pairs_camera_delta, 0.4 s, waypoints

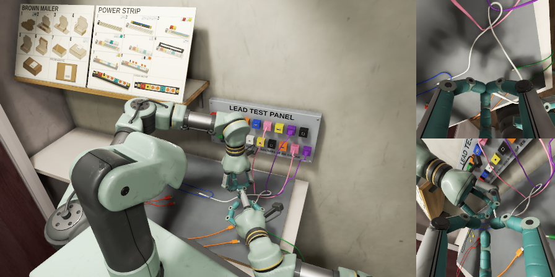R 100 187 874, -17 -45 88, 16 87 47, 18, tips 0 -18 133, 15 9 133, -15 8 132. L 97 171 964, 8 87 49, 93 11 -34, 1, tips 0 8 132, 7 -4 132, -7 -4 132. Base. Camera 799, -6 -83 -56

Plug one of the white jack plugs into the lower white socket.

R: position x=+2 y=-8 z=+25 rotation rx=-1.7 ry=+5.7 rz=-13.7 grip=+1 index index_x=+1 index_y=+0 index_z=+0 middle middle_x=+0 middle_y=+0 middle_z=+0 | L: position x=+0 y=+0 z=+0 grip=-1 thumb thumb_x=+0 thumb_y=-2 thumb_z=-1 index index_x=-4 index_y=+2 index_z=-2 middle middle_x=+3 middle_y=+3 middle_z=-3 | base forward=+0 left=+0 turn_left=+0.0
